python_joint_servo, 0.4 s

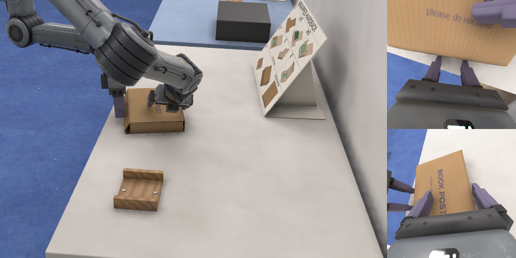R joints 40 56 -80 99 -30 11 -135, 403 -133 902, 10 76 -64, 96 -25 -14, 94. L joints -2 -3 -47 99 -32 -99 -117, 270 -76 874, 4 -1 -100, -25 -97 0, 47. Torso joints 548. Base. Camera -35 -1338 1577, 34 79 -51, 92 -38 4
right.servo_j([0.703, 0.980, -1.388, 1.735, -0.523, 0.188, -2.350])
right.gripper.move(0.094)
left.servo_j([-0.034, -0.046, -0.816, 1.730, -0.555, -1.724, -2.036])
left.gripper.move(0.047)
torso.move(0.548)
base.move(0.000, 0.000, 0.000)

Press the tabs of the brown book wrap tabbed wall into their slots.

right.servo_j([0.704, 0.977, -1.386, 1.730, -0.530, 0.197, -2.339])
left.servo_j([-0.026, 0.019, -0.882, 1.762, -0.550, -1.676, -1.971])
